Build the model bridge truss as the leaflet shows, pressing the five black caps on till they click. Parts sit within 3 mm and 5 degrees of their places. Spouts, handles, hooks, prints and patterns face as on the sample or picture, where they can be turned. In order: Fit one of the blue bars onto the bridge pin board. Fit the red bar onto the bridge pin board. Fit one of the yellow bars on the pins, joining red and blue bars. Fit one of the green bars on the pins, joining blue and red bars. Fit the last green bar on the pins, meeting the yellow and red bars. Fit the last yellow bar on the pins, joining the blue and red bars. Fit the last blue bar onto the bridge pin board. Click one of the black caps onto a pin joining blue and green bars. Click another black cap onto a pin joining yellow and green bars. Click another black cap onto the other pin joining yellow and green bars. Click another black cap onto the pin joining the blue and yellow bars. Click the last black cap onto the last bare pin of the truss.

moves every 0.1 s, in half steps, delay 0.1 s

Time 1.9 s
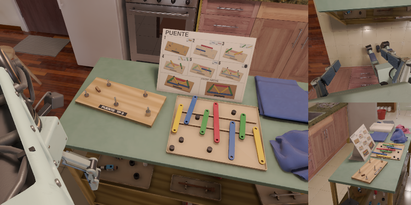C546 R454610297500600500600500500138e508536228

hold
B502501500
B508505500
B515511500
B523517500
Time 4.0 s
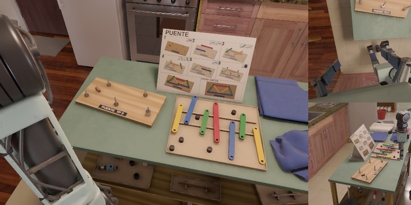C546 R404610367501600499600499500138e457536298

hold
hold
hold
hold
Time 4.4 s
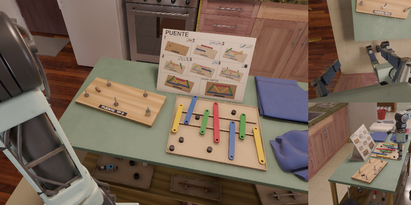C546 R403610369501600500600499500138e456536300

hold
R513504504500502500460
R532510511500502500460
R559520520500504500460
R581528528500506500460
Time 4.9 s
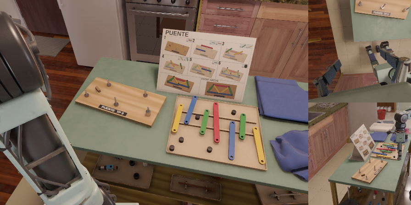C546 R406611370501600500600499500129e457536299

R595532530500506500460
R601532532500508500460
R602532535500508500460
R600534534501508498460
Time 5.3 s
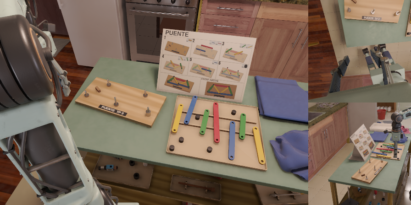C546 R423616376500600499600500495081e462535298

R599534533501508498500
R599532531501508498500
R601532532501508498500
R603534533501506498500
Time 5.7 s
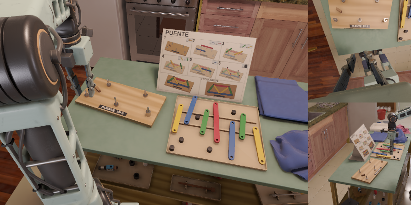C546 R448625384500600499599500488033e463535300

R602534535501506498500
R602534535503508499500
R602534535503508499500
R603534533500508500500
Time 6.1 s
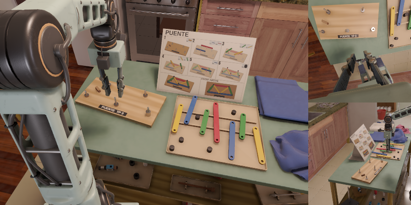C546 R470632391500600499599500483033e462537308

R602534535501508498500
R600534534501508498500
R601534532501508498500e509526568
R603534533501508498500e514530570
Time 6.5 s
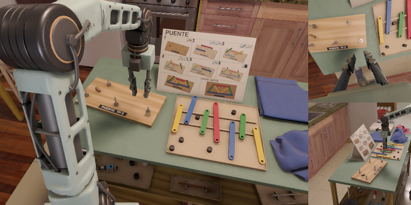C546 R490639397500600499598500478033e463541322

R600534534503508499500e526534568
R600534534503508499500
R600534534501508498500
R599536533501510498500
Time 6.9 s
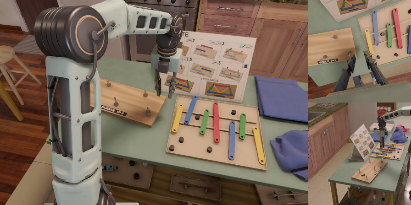C546 R516647406500600499596500471033e469549338

R597544531503510499500
R588552528503506499500
R566556522
R543554517
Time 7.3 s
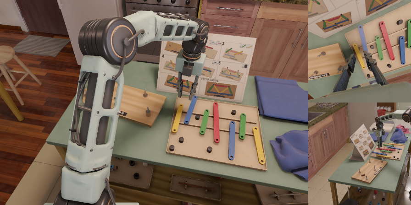C546 R535656411499600499594500466033e481561351

R522540510
R507522504
R500508500
hold
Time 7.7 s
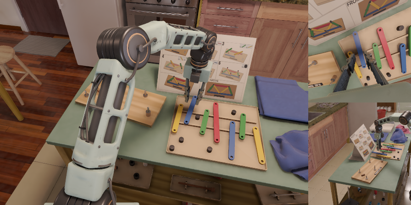C546 R543666414500600499594500465033e486567355

hold
hold
R500514500
R502528501
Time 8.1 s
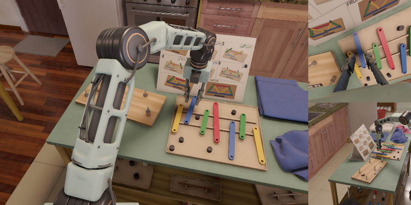C546 R543667414500600500594500465033e486566355

R502538501
R503540499500502500500
R503536499
R502528501
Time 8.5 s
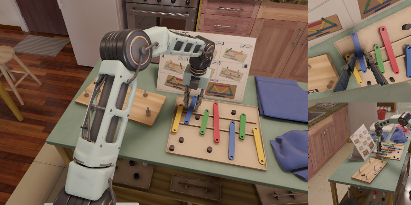C546 R544675414500600499594500465033e487569357

R500516500
hold
hold
R500498500500500500467
hold
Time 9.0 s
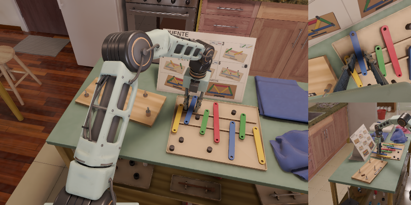C546 R544678414500600499594500465033e487571358

hold
hold
hold
hold
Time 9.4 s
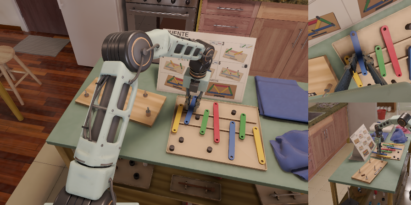C546 R544678414500600499594500465021e487571358

hold
hold
R500486500
R498468499
R491442501e483478488
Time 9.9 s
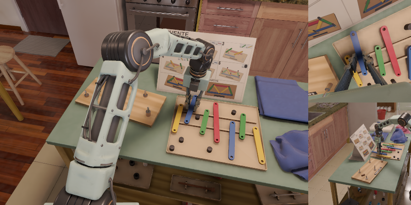C546 R544677414500600499594500465021e487570358

R480422504e477472482
R458424505500496500500e470466477
R443438506500490500500e465466478
R447464505499480502500
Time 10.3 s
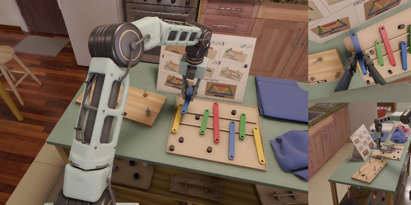C546 R537660415500600500594500467021e482564353

R454482505499470502500
R451494507500464500500
R442496508500464500500
R427498509500464500500
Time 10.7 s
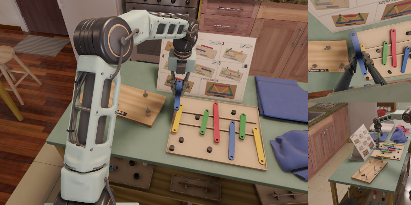C546 R526656417500600500599500489021e477559350

R419498509498462499500
R414500511498462499500
R416500512499464502500
R416500510499464502500
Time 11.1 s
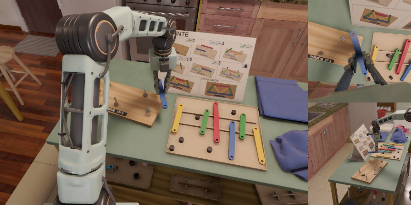C546 R508656419500600499598500518021e471555346

R418500510499464502500
R416500510500464500500
R415500509500464500500
R416498510502464501500e470498494
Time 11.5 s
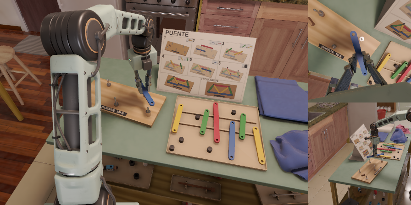C546 R492656421500600499591500541021e465553344

R416500512501464503500
R414500511499464502500
R416500510500464500500
R421500509500464500500
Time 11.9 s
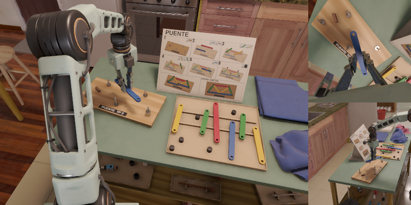C546 R471656424500600499574500567021e459553343

R427500509500464500500
R438502509499464502500
R449502506500464500500
R456502506502466501500
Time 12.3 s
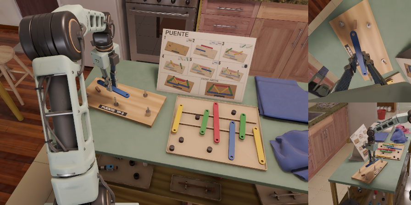C546 R457656425500600499556501583021e455554344

R452504505502472501500
R447510505500484500500
R445516507
R460518506
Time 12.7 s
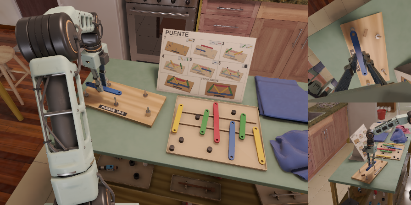C546 R447657427500600500538500593021e453555345

R480516502
hold
hold
hold
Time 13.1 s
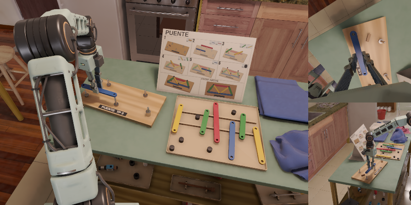C546 R441661427500600500538500593021e450557347

hold
R500508500
R502516501
R502520501
R500518500
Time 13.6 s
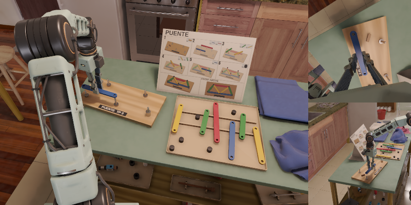C546 R441662427500600500538500593021e450557347

R500518500
R500518500
R500518500
R500520500
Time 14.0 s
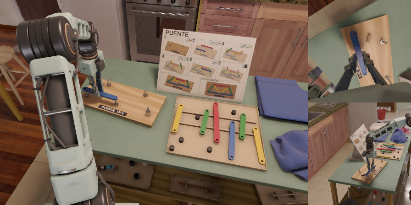C546 R441666427500600500538500593021e450559348

R500522500
R500524500500500500500
R500524500
R500522500
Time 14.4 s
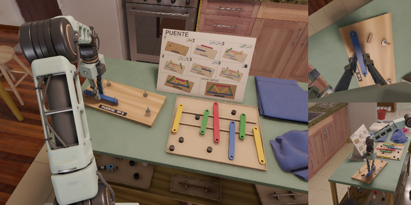C546 R441671427500600500538500593021e450560350

R500512500
hold
hold
R500500500500500500511
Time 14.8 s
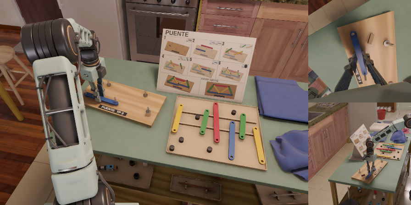C546 R441674427500600500538500593021e450561351

hold
hold
hold
R500492500
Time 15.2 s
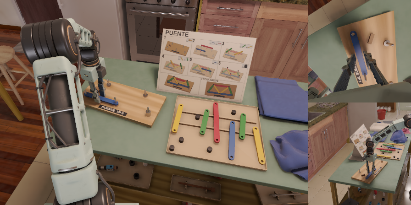C546 R441674427500600500538500593032e449561351

R502478501
R511456498
R530438493
R546440488500506500500e516472472
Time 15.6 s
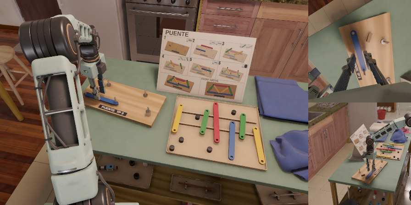C546 R442669427500600500538500593032e450559349

R556462485499518502500e514478477
R565486484500528500500
R585496480498532499500
R599500476498532499500
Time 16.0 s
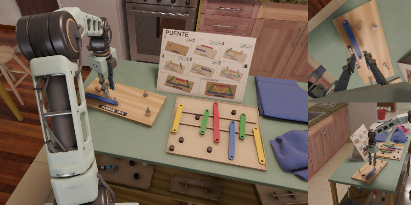C546 R456660423500600500551500586032e454554344

R606502475500532500500
R604502474500532500500
R606502475500532500500
R606502475498532499500
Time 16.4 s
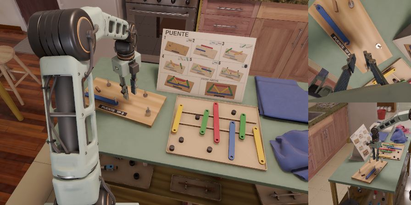C546 R479660418499600500571501570032e462551341

R606502473498534499500
R603502476501532498500
R606502475501532498500
R608502473498532499500
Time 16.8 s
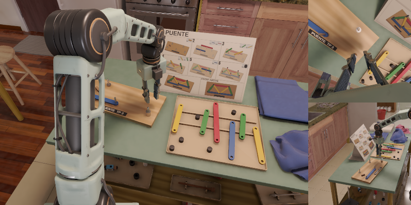C546 R503661412500600500586500550032e469551341

R606502475498532499500
R608504473501532498500e532514513
R604502472501532498500
R606502473500532500500
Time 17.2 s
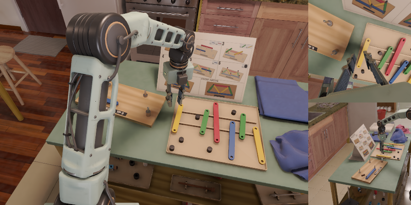C546 R526661406499600500596501528032e477553343

R608502475500532500500
R597504476501534498500
R583504479501536498500
R573504483501532498500
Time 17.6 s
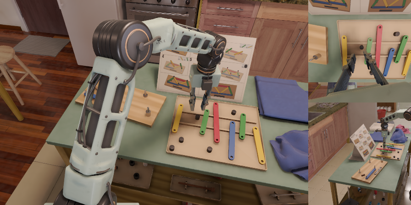C546 R549662400499600500600501502032e487558346

R568508485501528498500
R565516484498520499500
R558526486500508500500
R544530489
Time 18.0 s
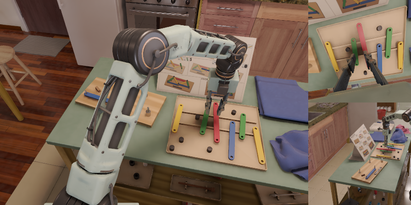C546 R563664396499600499599501484032e495564348

R523524493501500498500
R506514500
hold
hold
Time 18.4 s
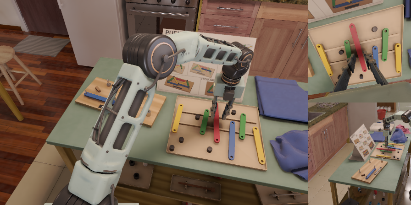C546 R568669395500600500599500484032e500567350

hold
R501510498
R501520498
R500528500
R500532500
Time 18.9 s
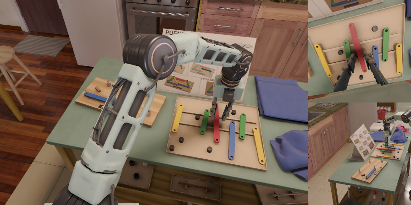C546 R568671395500600500599500484032e500568350

R500530500
R500522500
R498512499
hold
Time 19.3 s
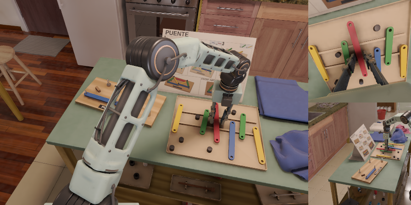C546 R568677395500600499599500484032e501570351

R499500502
R499500502500500500468
hold
hold
